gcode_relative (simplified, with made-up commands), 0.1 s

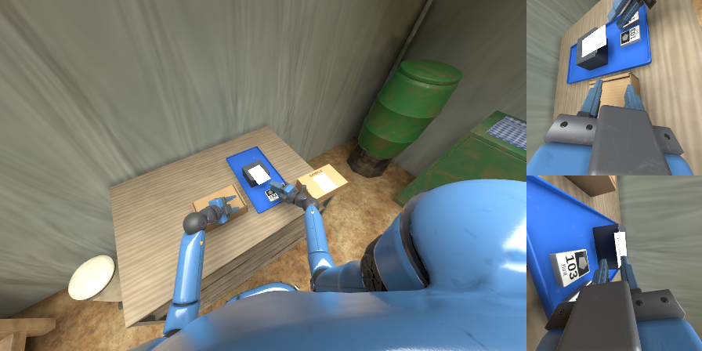R 582 -222 886, 83 50 -24, 21 12 97, 24. L 507 -10 943, 53 -60 -60, -76 -2 -64, 43. Base. Head -17 52. Camera 101 -22 1631, 59 -18 -79, -29 -96 0

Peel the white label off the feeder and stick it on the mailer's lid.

T1 G91 G1 X8.1 Y4.0 Z-0.5
